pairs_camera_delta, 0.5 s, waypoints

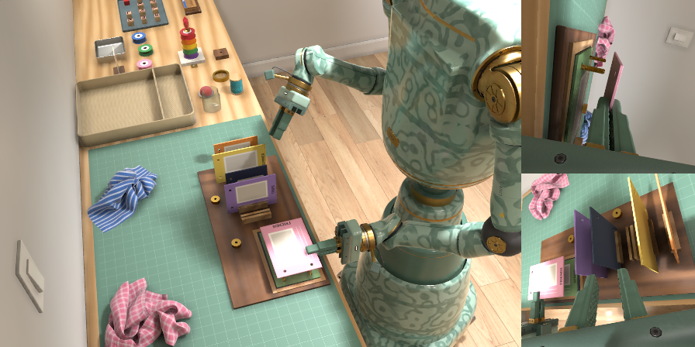R 40 -108 1474, -43 89 15, -31 -30 90, 24. L 122 188 1334, -97 22 -15, -5 -72 -69, 2. Base. Camera 1125, -5 -71 -70

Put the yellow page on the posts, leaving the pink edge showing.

R: position x=-4 y=-8 z=+22 rotation rx=+17.8 ry=-3.6 rz=+11.9 | L: position x=+0 y=+1 z=+2 rotation rx=+0.1 ry=+0.2 rz=-0.1 grip=-2 | base forward=+0 left=+0 turn_left=+0.0
